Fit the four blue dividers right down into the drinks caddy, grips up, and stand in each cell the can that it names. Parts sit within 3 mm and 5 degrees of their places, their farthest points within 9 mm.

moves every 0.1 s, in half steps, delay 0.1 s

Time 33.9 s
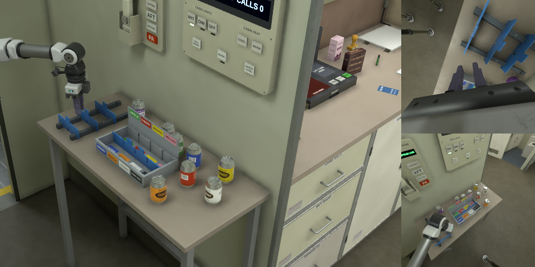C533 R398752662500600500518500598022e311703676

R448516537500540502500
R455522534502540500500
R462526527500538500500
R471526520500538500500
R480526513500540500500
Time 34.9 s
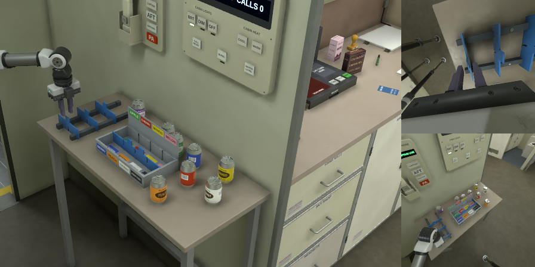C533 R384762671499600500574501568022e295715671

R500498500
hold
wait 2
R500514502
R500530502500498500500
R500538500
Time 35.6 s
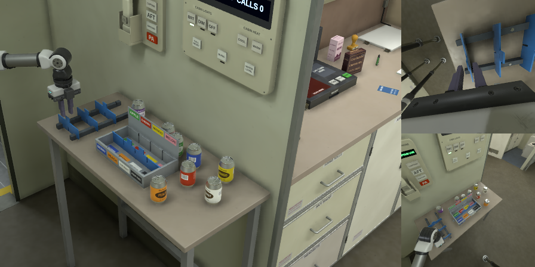C533 R384763672499600500573501568022e295715671

R500534500500500500478
R500522500e498518500
R500510500e500512498
R500502500
R500500500
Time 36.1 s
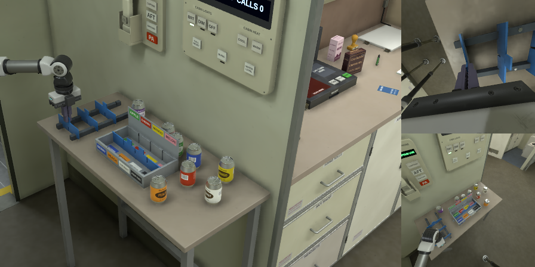C533 R384769672499600500573501568003e295720671

hold
hold
hold
R500484500
R502466500
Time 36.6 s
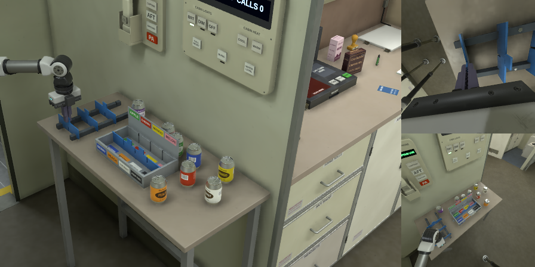C533 R384769672499600500573501568003e295719671

R507448497500510500500
R513438492500522500500e513452506
R527444484500532500500e525434508
R540458475500536500500
R549474471500540500500
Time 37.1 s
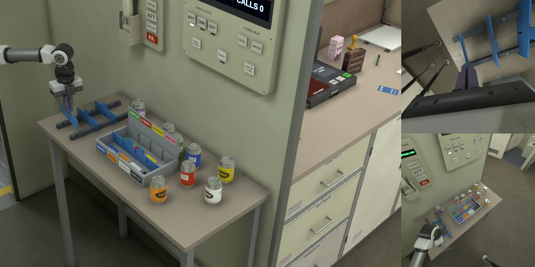C533 R388756669499600500584501555003e298709672

R553486469498540500500
R553490469500540500500
R553490467500540498500
R553490467500540498500
R553490467500540500500
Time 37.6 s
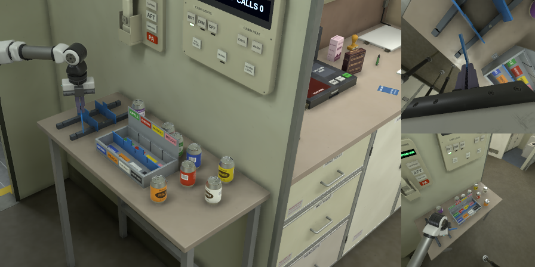C533 R402752661500600500598500522003e313706677

R553490469500540500500
R553490467500540500500
R553490467500540500500
R553490467500540500500
R553490469498540498500
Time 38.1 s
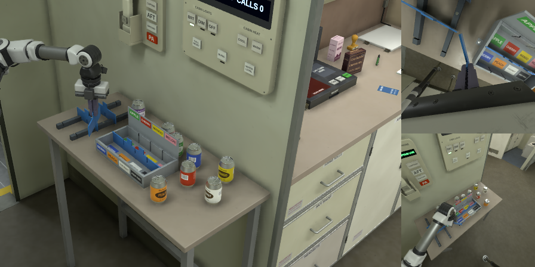C533 R415750653499600500599501485003e330705680

R553490469498540498500
R553490467500540500500
R553490467500540500500
R555496470500540500500
R554502475500540500500
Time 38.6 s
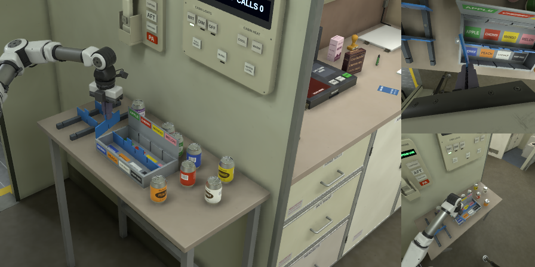C533 R429747644499600500587500451003e346704680

R553520485500540500500
R547534497500536498500
R534540505500524498500
R519534509500512498500
R507522505
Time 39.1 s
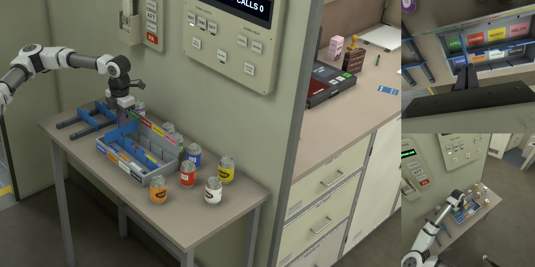C533 R441754642499600500569500428003e359708678

R502512502500502500500
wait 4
R500500500
hold
hold
R502502500
R504504503502500500500
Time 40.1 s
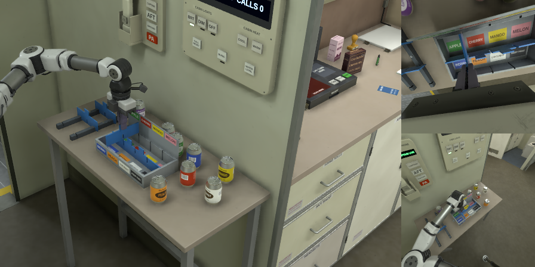C533 R441756643500600500568500427003e359709678

R505506505
R503508505
R502508500
R500510500
R500512500
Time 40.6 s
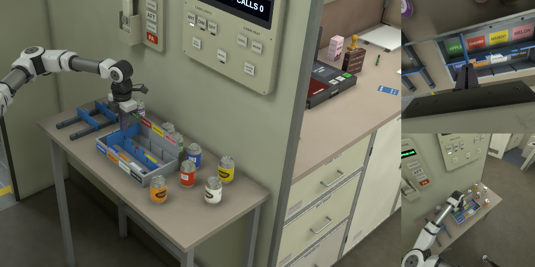C533 R442758643500600501568501427003e360710678

R500514500
R500516500
R500520500
R500522500
R500520500
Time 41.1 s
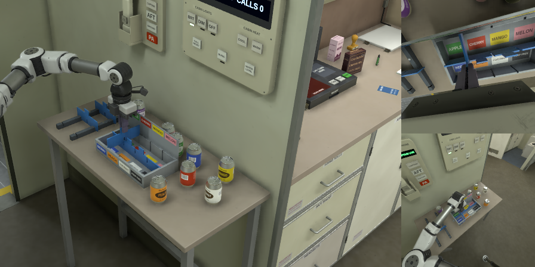C533 R442760643500600501568501427003e360711678

R500520500
R500520500
R500522500
R500522500
R500520500
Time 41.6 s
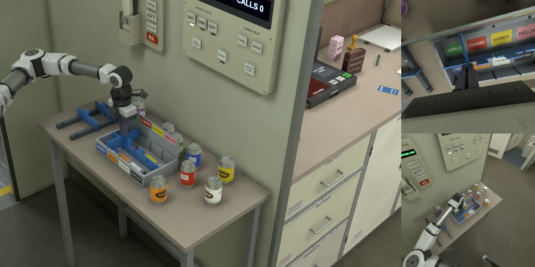C533 R442763643500600501568501427003e359712679

R500520500
R500520500
R500520500
R500520500
R500522500
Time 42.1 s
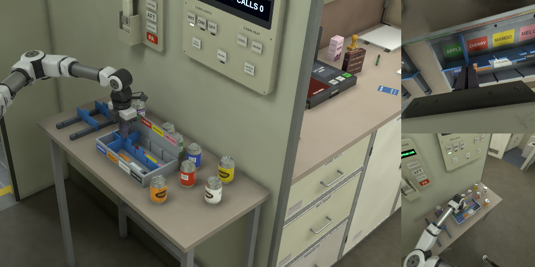C533 R442766643501600501568500427003e359714679

R500522500
R500522500
R500518500
R500514500
hold
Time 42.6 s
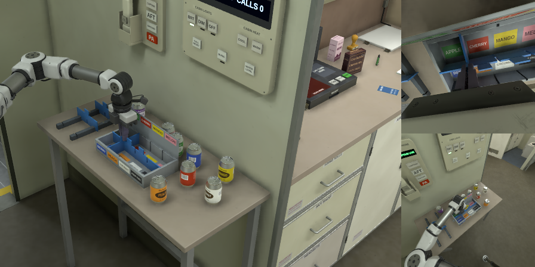C533 R442769643500600501568501427003e359715679

hold
R500512500
R500514500
R500516500
R500516500
R500516500
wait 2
R500518500
R500520500
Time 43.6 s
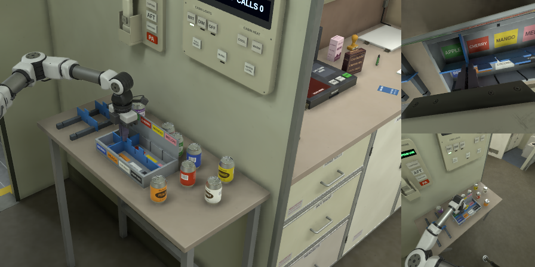C533 R442769643500600500568501427003e360716679

R500522500
R500526500
R500528500
hold
hold
R500512500500500502510
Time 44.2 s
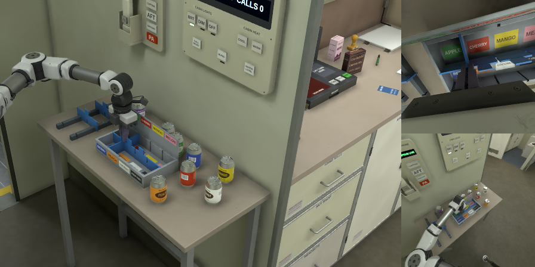C533 R442770643500600501568501427003e359716679

R500502500500500502508
R500500500
R500498498
hold
hold
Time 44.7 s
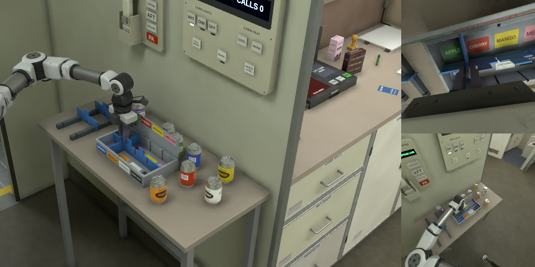C533 R442770643499600501568501427011e360716679

hold
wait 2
R500486500
R500468500500498500511
R497446504500490500500
R491434509500482500500
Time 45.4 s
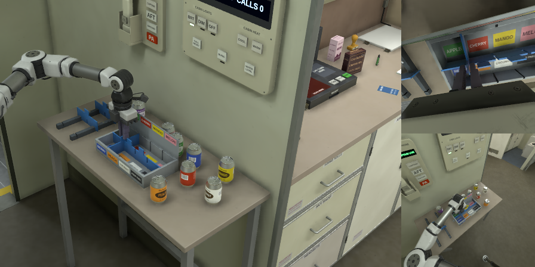C533 R442765643499600501569501428011e360714679

R479442521500470500500
R469462530500464500500
R464482537498460500500e452498509
R460492541498460500500e448502509
R458498542500460500500e449502507
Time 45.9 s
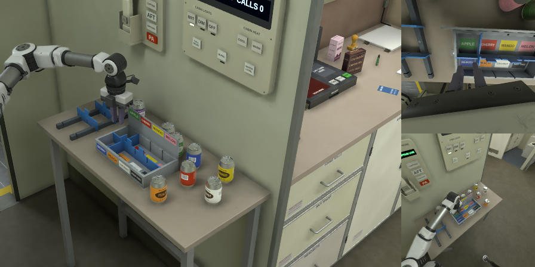C533 R435754650500600500587500451022e353708680

R458498540500460500500
R458498540500460500500
R458498542500460500500
R459498543500458500500
R459498543500458500500
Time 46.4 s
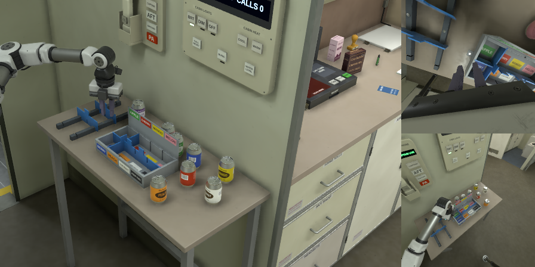C533 R424754661500600500599500485022e339708681

R458498542500460502500
R458498542500460502500
R458498542500460500500
R458498542500460500500
R458498542500460500500
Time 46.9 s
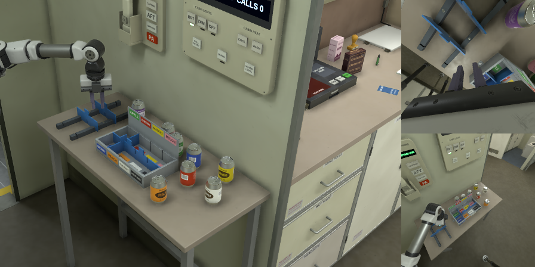C533 R414753672500600500598500522022e326707680

R460498541500460500500
R460502541500460500500
R460508541500460500500
R465524535502460500500
R472538528502462500500
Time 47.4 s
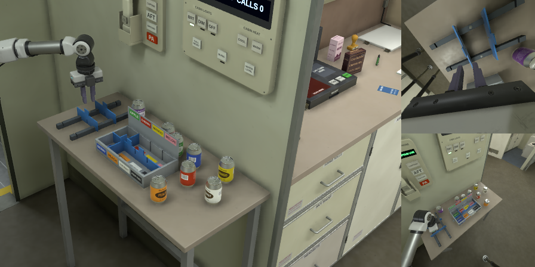C533 R403754683500600500583500556022e315707678

R483542518500474500500
R491538509500486500500
R498522502
R500508500
hold
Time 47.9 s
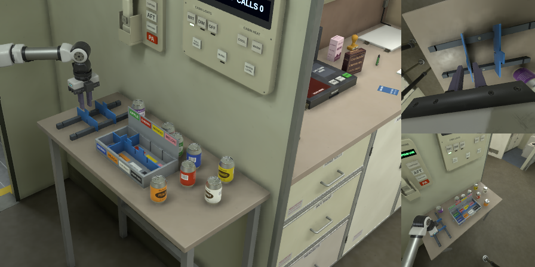C533 R400762686500600500573500569022e310710677

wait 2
R500514500
R500528500498502502500
R500536500
R500534500500500500478
R500522500
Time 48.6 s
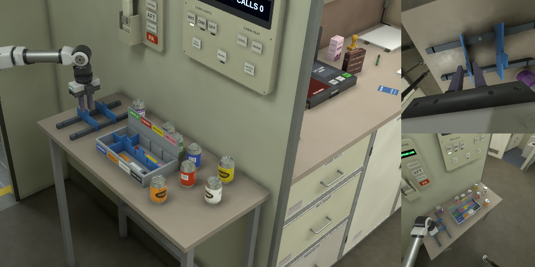C533 R400767686499600499573501568022e311712677

R500510500
hold
hold
hold
hold
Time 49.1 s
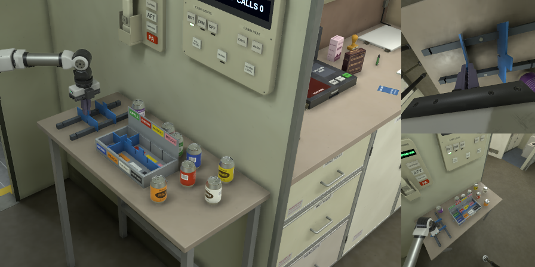C533 R400770686499600500573501568003e310714677

hold
hold
R500484500
R500466498500502500500
R505444493500510500500e508480501
R514432484500522500500
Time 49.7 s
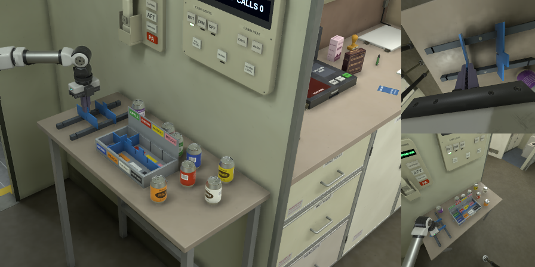C533 R400765686499600500574501567003e311712677

R529444470500532500500
R539462455500538502500
R546478446500540500500
R549486442498540500500
R549490442498540500500
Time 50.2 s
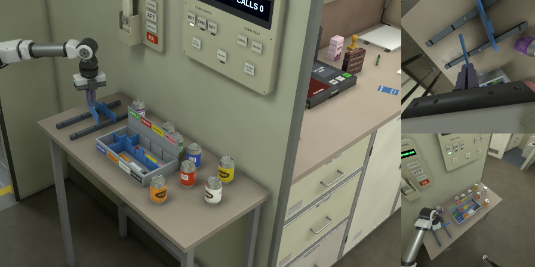C533 R409754676499600500591501542003e318707679

R549490442500540500500
R549490442500540500500
R549490442500540500500
R551490443500540500500
R551490443500540498500
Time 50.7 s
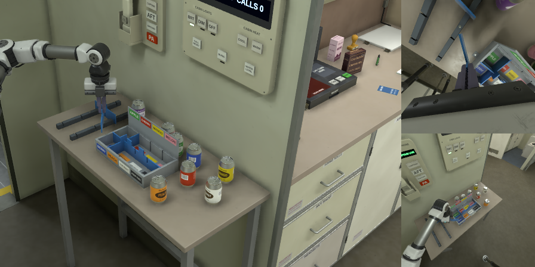C533 R421752661499600500600501506003e333705681

R549490442498540498500
R549490442498540500500
R549490442500540500500
R549490442500540500500
R549488442500538500500
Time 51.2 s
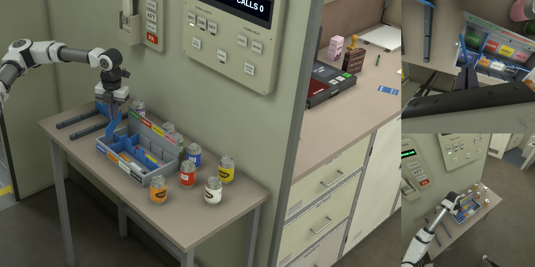C533 R434749646499600500595501470003e350704680

R549490442500540500500
R550492445500540498500
R552498447500540498500
R552516461500538500500
R548536477500536500500
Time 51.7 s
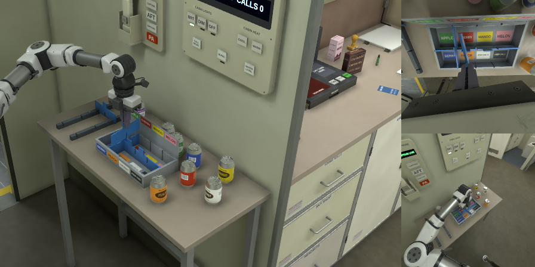C533 R447747631499600500579501438003e368703675

R535542495500526500500
R520536505
R509522505500504498500
R504512503
hold
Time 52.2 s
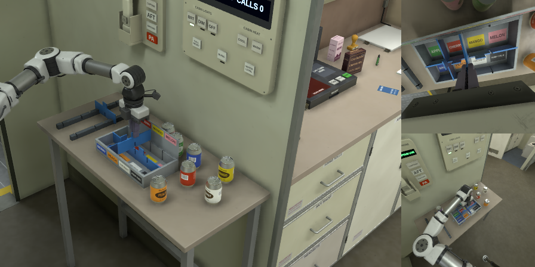C533 R454756630500600500568501427003e375707673

R500502500
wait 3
R500502502
R500504502500500502500
R502508502
R502508500
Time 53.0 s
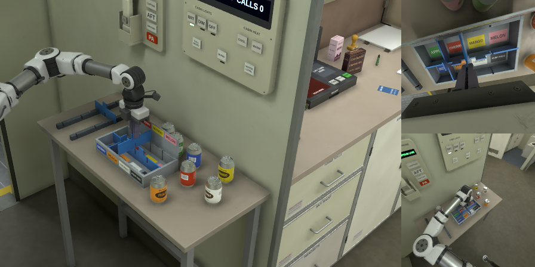C533 R454757630499600500568501427003e375708673

R500508500
R500510500
R500512500
R500512500
R500512500
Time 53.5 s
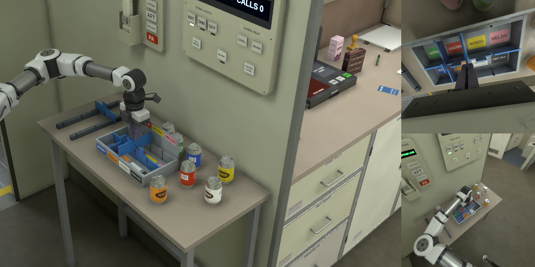C533 R454759631499600500568501427003e375709673

R498514500
R498516500
R500518500
R500518500
R498516500
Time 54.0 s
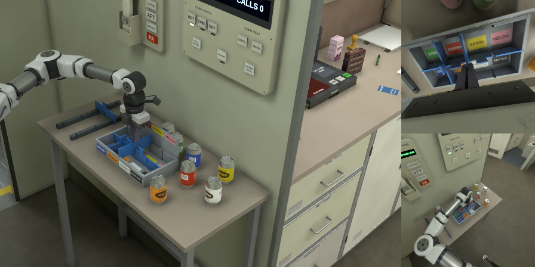C533 R454762631499600500568501427003e375710673

R498516500
R500518500
R500518500
R498518500
R498518500
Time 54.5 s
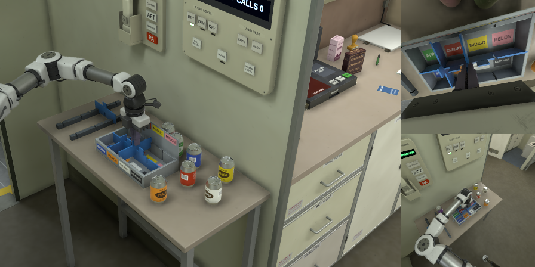C533 R454765631499600500568501427003e375712673

R498516500
R500516500e498516502
R500516500
R500518500
R498516500
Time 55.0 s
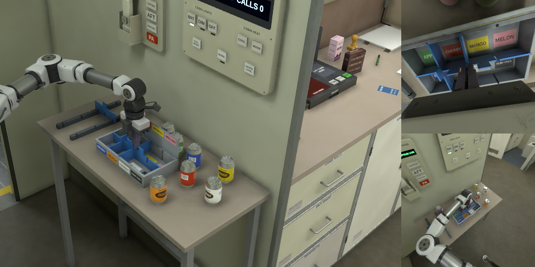C533 R454768631499600500568501427003e375715673

R498514500
hold
hold
R500504500500500500510
R500502500500500500508
hold
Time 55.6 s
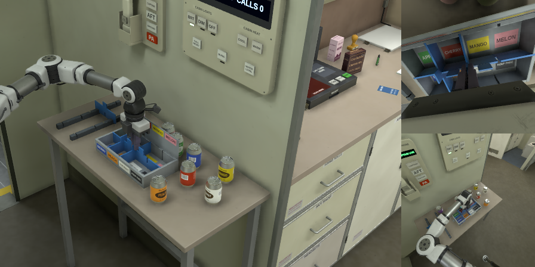C533 R454769631499600500568501427003e375715673

hold
hold
hold
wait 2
R500484500
R498466502500498500511
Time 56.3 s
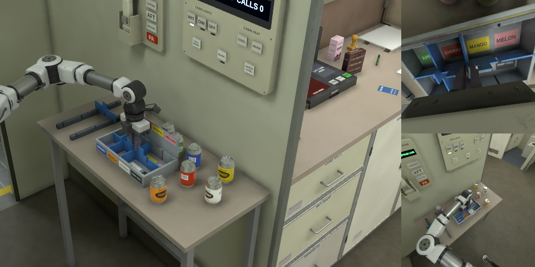C533 R454770631499600500568501427011e375715673

R495442507500492500500
R490430517500482500500
R481440534500470500500
R470464552500462500500
R465484564500460500500
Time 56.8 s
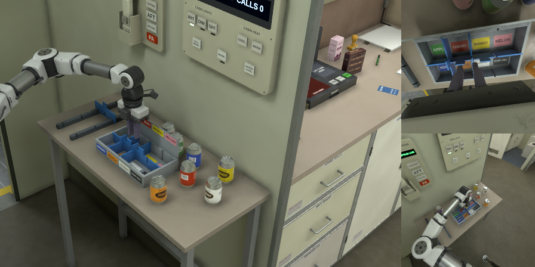C533 R452756634499600501577501436022e372708674

R462494567500460500500
R462498567500460502500
R462498569500460502500
R462498569500460500500
R462498567500460500500
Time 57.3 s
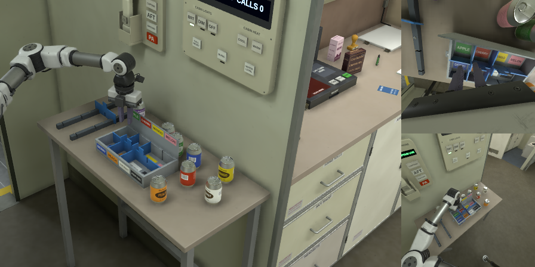C533 R442754651499600500595501467022e358707678

R462498567500460500500
R464498568500458500500
R464498568502458500500
R462498567502460500500e457504504
R462500567500460500500
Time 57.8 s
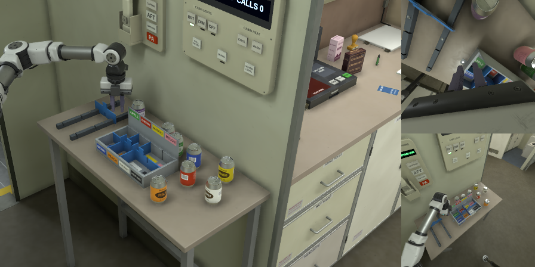C533 R433753669499600500600501504022e344706680

R462500567500460500500
R462498567500460500500
R462496567500460500500
R462500569500460500500
R464506568502460500500
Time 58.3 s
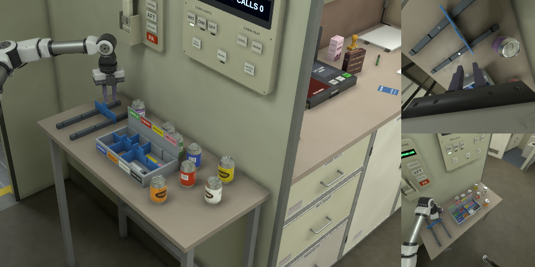C533 R423753687499600499592501540022e334707681

R467522558502460500500
R473538549500462500500
R484546530500474500500
R492540513500488500500
R498522502
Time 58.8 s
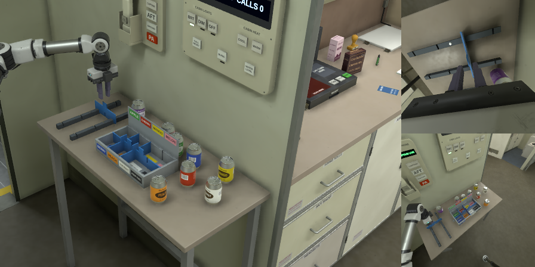C533 R416760700499600499574501567022e328709681

R500508500
hold
hold
hold
R500514500500498500500
R500528500
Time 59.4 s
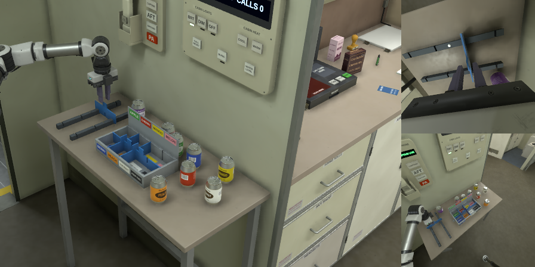C533 R415763701499600500573501568022e328711681

R500534500
R500532500500500500478
R500522500
R500510500
hold
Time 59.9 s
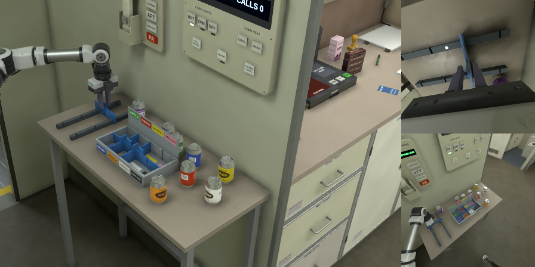C533 R415770701499600499573501569022e328714681

hold
hold
hold
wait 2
R500484500
R500466498500502500500
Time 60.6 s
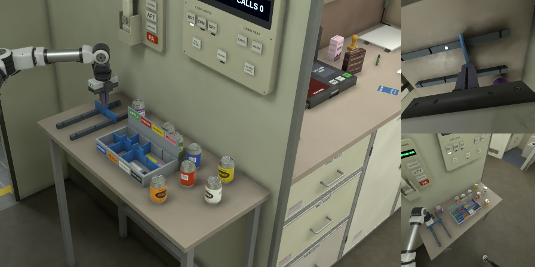C533 R415770701499600499573501569003e328714681

R502440488500510500500
R504424474500520500500
R507428449500532500500
R509446426500538500500
R513460411500540500500
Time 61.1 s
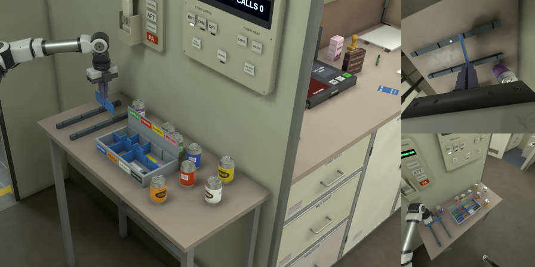C533 R416755695499600500581501558003e328707680

R515466407500540502500
R524472406500542502500e528494502
R531478410498540500500
R539486411498540500500
R547490414498540500500
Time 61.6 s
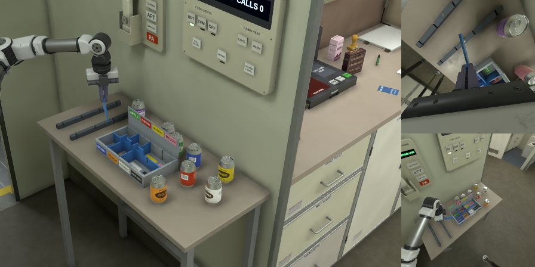C533 R421747672499600500597501525003e333704680

R554494417500540500500
R560498420500540500500
R560500420500542500500
R560500422498542500500
R560500422498540500500
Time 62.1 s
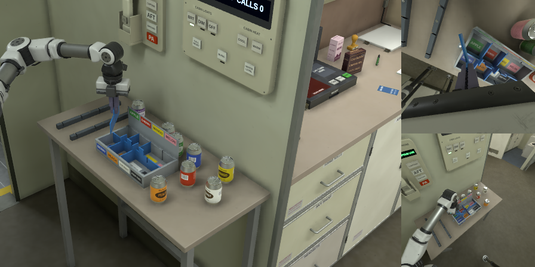C533 R435745650499600500599501488003e351702679

R562500422500540500500
R562500420500540498500
R560500420500540498500
R560502422500540500500
R559506426500540500500
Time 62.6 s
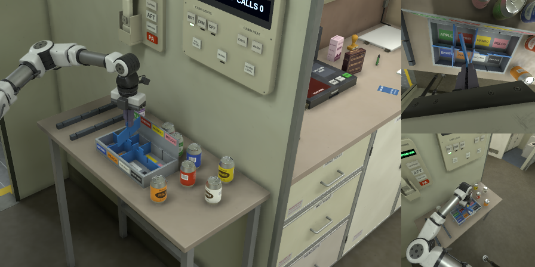C533 R450745629499600500588501453003e373702673

R559524442500538500500
R556544464500536500500
R540548488498524500500
R524538503498512498500
R509524505
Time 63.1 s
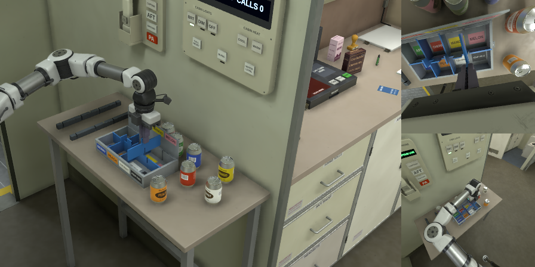C533 R464753617498600500569502428003e389705664

R502512502
hold
R500502502
hold
hold
hold
